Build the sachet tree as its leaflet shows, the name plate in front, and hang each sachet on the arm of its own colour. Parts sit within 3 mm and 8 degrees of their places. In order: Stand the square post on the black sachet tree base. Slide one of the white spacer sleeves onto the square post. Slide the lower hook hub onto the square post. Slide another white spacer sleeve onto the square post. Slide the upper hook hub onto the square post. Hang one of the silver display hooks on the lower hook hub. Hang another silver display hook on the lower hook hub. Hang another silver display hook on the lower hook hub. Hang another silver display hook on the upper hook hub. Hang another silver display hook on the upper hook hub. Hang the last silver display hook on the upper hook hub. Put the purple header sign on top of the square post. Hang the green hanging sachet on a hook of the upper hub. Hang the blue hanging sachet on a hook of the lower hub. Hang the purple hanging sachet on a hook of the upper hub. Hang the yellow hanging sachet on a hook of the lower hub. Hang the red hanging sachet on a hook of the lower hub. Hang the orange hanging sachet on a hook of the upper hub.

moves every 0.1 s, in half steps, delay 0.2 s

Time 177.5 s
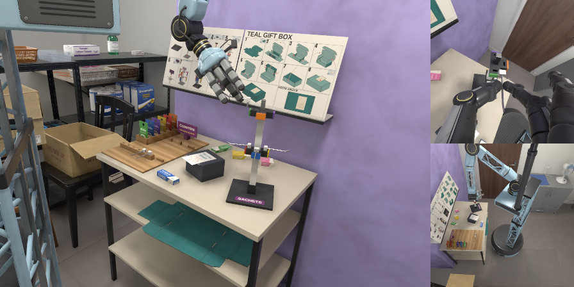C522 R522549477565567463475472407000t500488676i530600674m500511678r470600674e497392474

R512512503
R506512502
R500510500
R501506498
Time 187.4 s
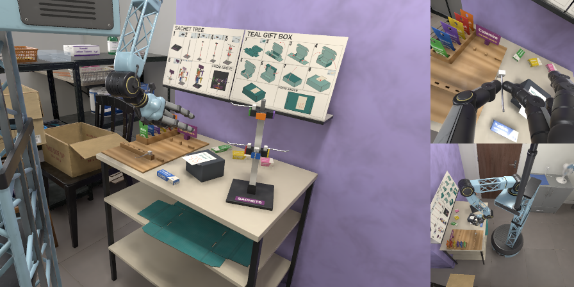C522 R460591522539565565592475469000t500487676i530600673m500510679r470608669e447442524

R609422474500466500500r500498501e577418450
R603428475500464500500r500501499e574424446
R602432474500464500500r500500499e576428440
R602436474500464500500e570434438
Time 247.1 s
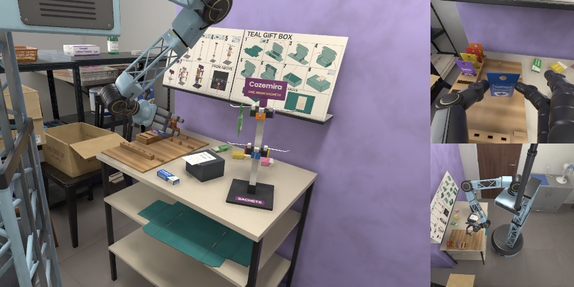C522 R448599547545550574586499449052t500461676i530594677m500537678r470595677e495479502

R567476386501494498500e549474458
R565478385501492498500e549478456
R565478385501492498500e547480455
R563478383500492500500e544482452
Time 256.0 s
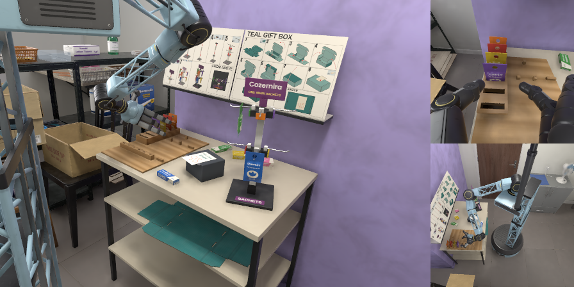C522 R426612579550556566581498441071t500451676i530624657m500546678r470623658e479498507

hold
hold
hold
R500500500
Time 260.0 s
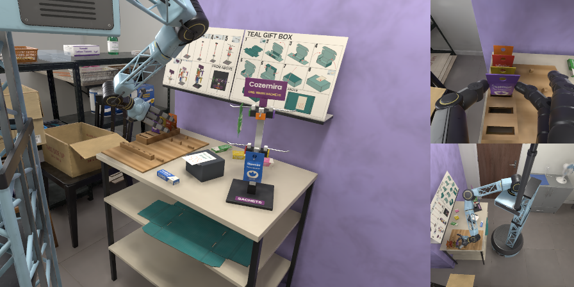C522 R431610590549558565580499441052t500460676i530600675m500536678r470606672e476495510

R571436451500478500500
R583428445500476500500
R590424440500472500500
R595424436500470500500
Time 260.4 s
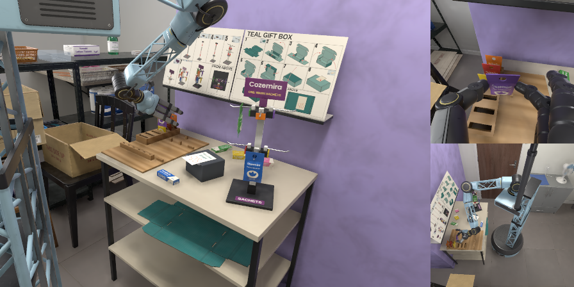C522 R442599583540557571588499452052t500460676i530598675m500536678r470602674e490482505

R598426436500470500500
R598428436500470500500
R598428436500470500500
R599428434500470500500
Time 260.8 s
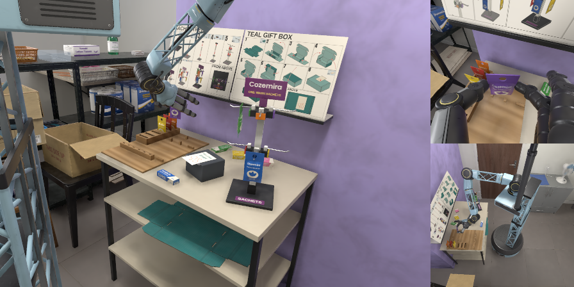C522 R461584570525557578595499470052t500460676i530598675m500536678r470602674e511460489

R599430434499470502500
R597436437499470502500
R594440442502470501500e550422360
R584446446502472501500e537436369
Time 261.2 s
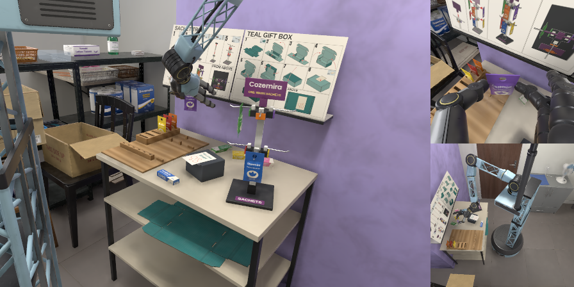C522 R480570558509558581599498490052t500460676i530598675m500536678r470602674e526438466

R577452453500476500500
R570458456499478502500
R565462459501480503500
R559468462502482501500
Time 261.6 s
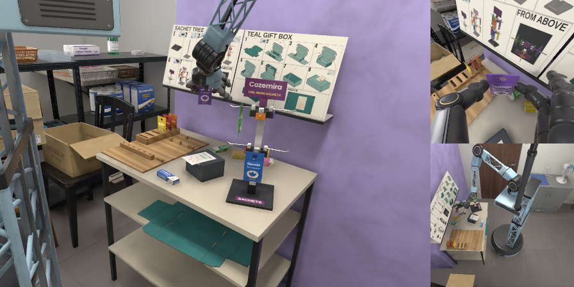C522 R495560547495558582600498507052t500460676i530598675m500536678r470602674e534424440

R552472469502484501500
R547474473500484500500
R546476471500486500500
R546476471502486501500
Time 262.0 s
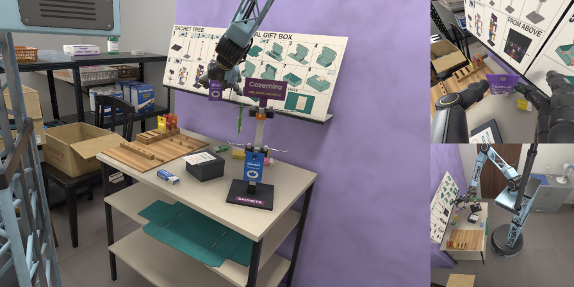C522 R506553540485558580598499519052t500460676i530598675m500536678r470602674e539425415

R545478472502486501500
R547478473502488501500e502626364
R544476474502488501500e493608392
R546474471502486501500e487592412
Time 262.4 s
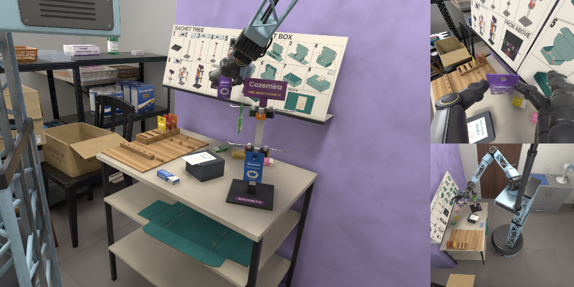C522 R515549534478558578596499528052t500460676i530598675m500536678r470602674e543441388

R564470458500480500500e483580421
R583462445502474501500
R597456435502470501500e484544451
R603460429502466501500
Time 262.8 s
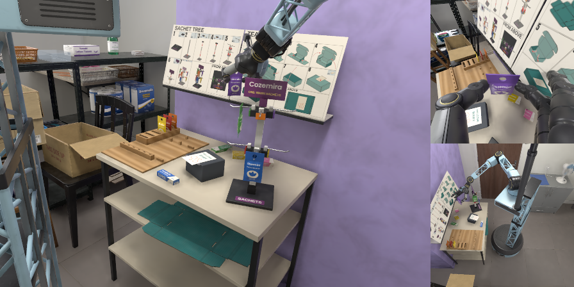C522 R526544527469558575592499538052t500460676i530598675m500536678r470602674e541459369

R607462430500464500500
R608468428502464501500
R609476423500464500500e507524526
R607486422499464502500
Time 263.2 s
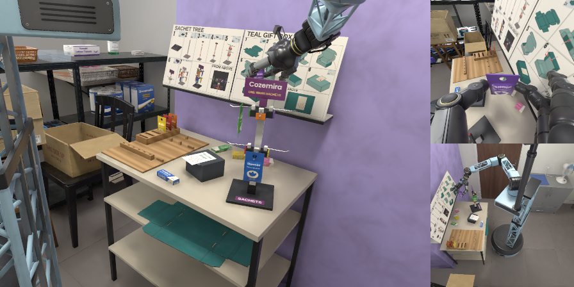C522 R546536512453558567581498558052t500460676i530598675m500536678r470602674e538467361

R604498420497462501500
R600514418497460501500e519512573
R591530414498460499500e521520581
R577552414498458499500e518528592
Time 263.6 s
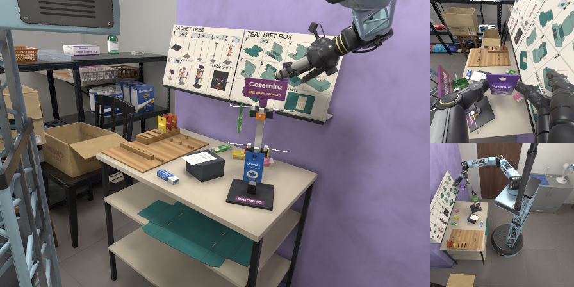C522 R567533495438557553564499577052t500460676i530598675m500536678r470602674e540471367

R550574418498460499500e514534584
R524592425497462501500e508542575
R497602433496466499500e499544548
R478596447497472498500
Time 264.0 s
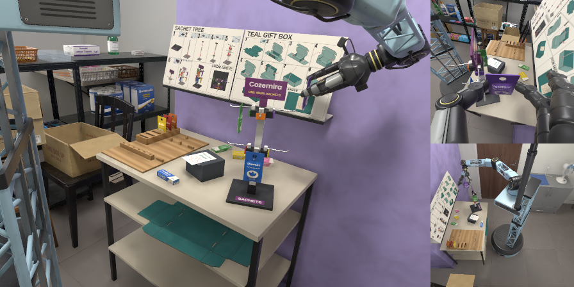C522 R580544477426557536542498591052t500460676i530598675m500536678r470602674e543477381

R473574465497480498500
R479544481497488498500
R490520493
hold
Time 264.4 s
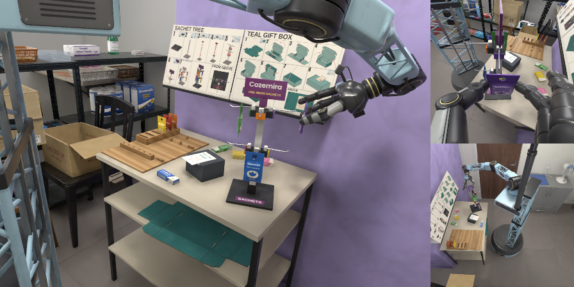C522 R576561466421557522526499596052t500460676i530598675m500536678r470602674e542485387

hold
hold
R496498502500498500500
R490498501
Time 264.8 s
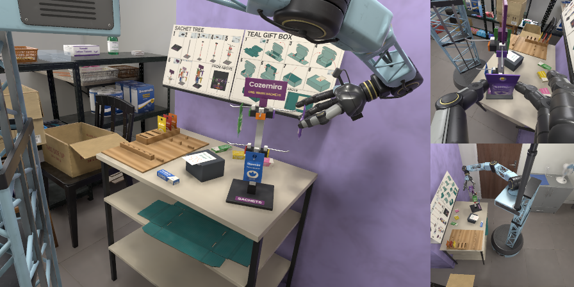C522 R576563466421558521525499597052t500460676i530598675m500536678r470602674e542486387

R479496503
R472494503498498499500
R469498506
R469504506e496506478
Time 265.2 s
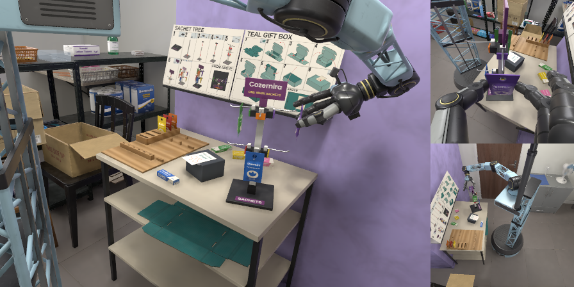C522 R573562466421558520524499597052t500460676i530598675m500536678r470602674e542485385

R467508507
R464508507
R464506507
R468506508
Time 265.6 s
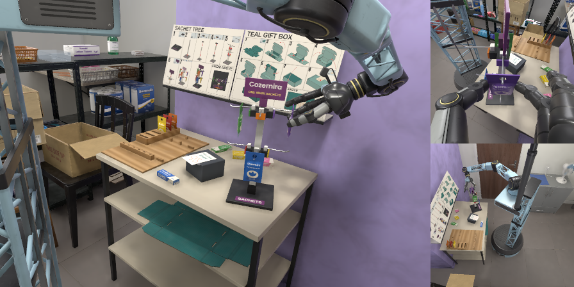C522 R566563468421558519523500597052t500460676i530598675m500536678r470602674e541485381

R479504506
R489504502
hold
hold
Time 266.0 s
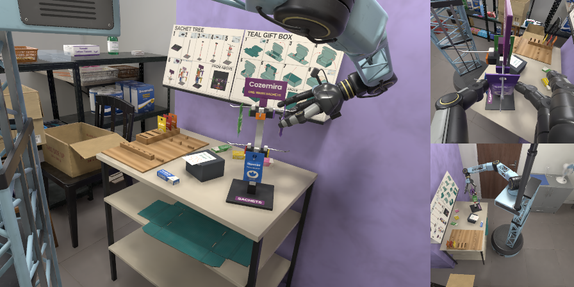C522 R561564469421558519523500597052t500460676i530598675m500536678r470602674e540485377

hold
Rt500503499m500496499r500503498
R500500500499500502500t500500501m500499500r500501500
Rt500499500m500501500
Rt500499500
Rt500499500m500501500
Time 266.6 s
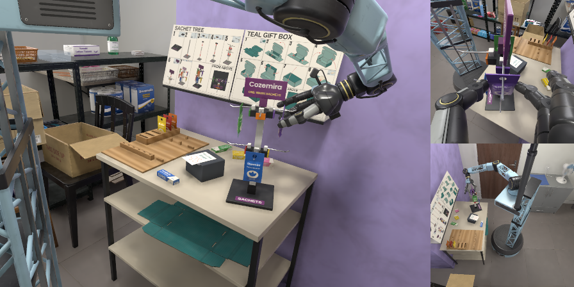C522 R561565469421558519523500597053t500460676i530598675m500537678r470601675e540485377

Rt500499500i500502499m500501500
Rt500495500i500506497m500505500r500505497
R503498499t500491499i500515491m500509500r500513491
R509496497t500493499i500515490m500508500r500515489
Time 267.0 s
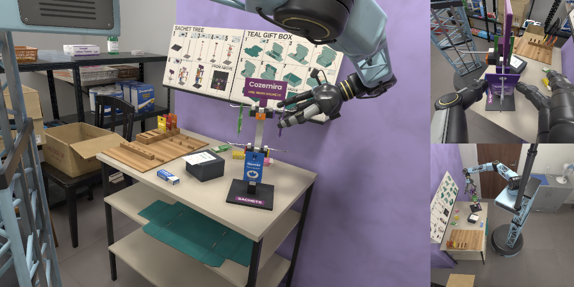C522 R561565469420557519523500597057t500458676i530599675m500539678r470602674e540485377

R518494495t500496500i500514490m500504500r500510493
R528492494i500513490r500511491
R534486492500502500500i500510492r500508493
R531462489501508498500t500501500i500507494r500506495e501486488
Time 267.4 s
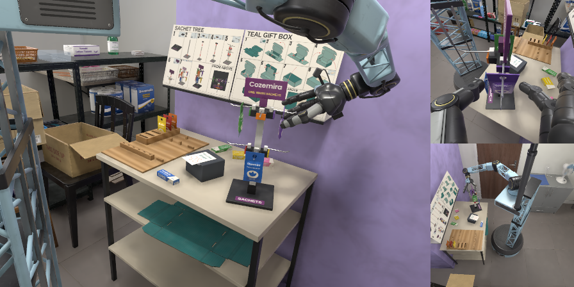C522 R563564468420558519523500597072t500451676i530615665m500546678r470617664e541485378

R522434488501516498500e496470456
R509404487499528497500e488450417
R497388493498538496500i500501499r500504497e481436396
R479382506498548496500e466430374
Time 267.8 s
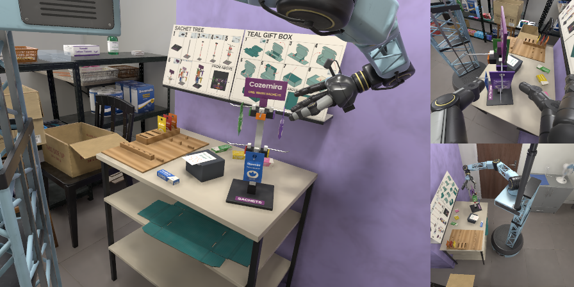C522 R569555466423558525530500595071t500451676i530624658m500546678r470622659e541482376

R463384516499554497500e455434369
R443406532499556497500r500501499
R430430547499558497500
R421458558498556499500e450460409
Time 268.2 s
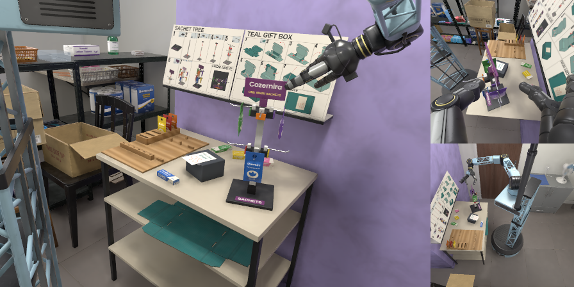C522 R564532469437561547560500580071t500452676i530624657m500546678r470625657e535468354

R415478563500554500500e457470428
R410496567501548498500e469464453
R411512568499544497500e483444479
R413524572499538497500
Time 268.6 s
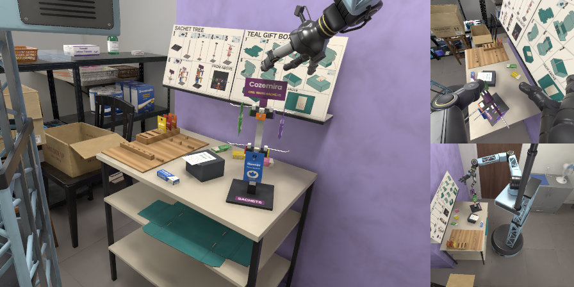C522 R549525481459563565585500553071t500452676i530624657m500546678r470625657e526458336

R421528568498534499500
R432528555500526500500
R442528548500522500500
R445528543500520500500
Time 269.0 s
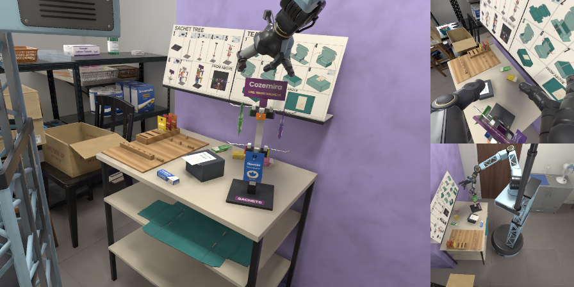C522 R534529494477565573595499530071t500452676i530624657m500546678r470625657e526443338

R447528544498518499500
R450530543498516499500
R452528543498516499500
R456528538498514499500e507410649
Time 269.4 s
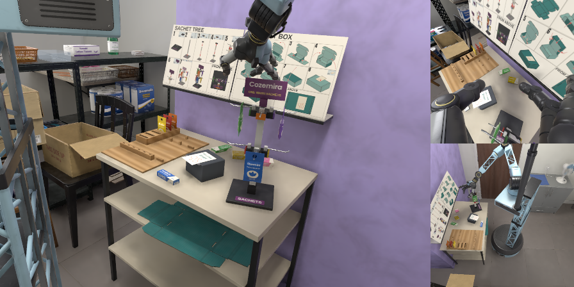C522 R523534503487565575598500518071t500452676i530624657m500546678r470625657e530424354

R455528539498516499500e504434645
R448534545498516499500e507466637
R445540547497518498500e510492629
R441542552497518498500e515518618
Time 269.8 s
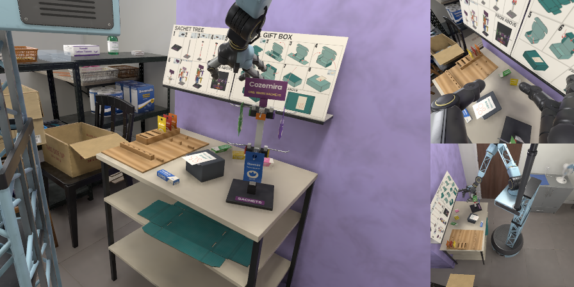C522 R514540512495565576600500507071t500452676i530624657m500546678r470625657e532408382

R433548557497518498500e522548611
R427554562498520499500e526570616
R424560567497520501500e519578630
R423562569496520499500e507576644
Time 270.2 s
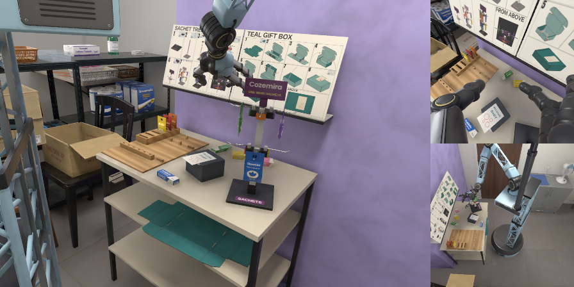C522 R502549522504566575600499495071t500452676i530624657m500546678r470625657e535411405

R421564572496520499500
R417566574498522499500
R417570577498522499500
R413572579498520499500
